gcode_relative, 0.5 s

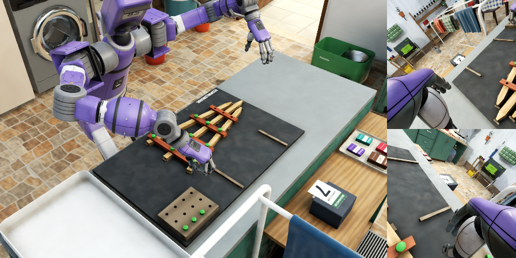R 640 -136 84, 0 2 -100, 87 50 1, 22, tips 14 28 124, 23 65 125, 6 66 125, -10 40 66. L 472 387 229, 0 0 -100, -97 25 0, 96, tips 15 12 123, 21 -106 124, 4 -106 125, -13 -107 122. Base. Camera 1214 -783 1007, -52 55 -65, 73 68 0

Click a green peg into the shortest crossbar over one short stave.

T1 G91 G1 X62.4 Y-62.7 Z-0.1 A-0.4 B0.3 C-8.0 S22.1
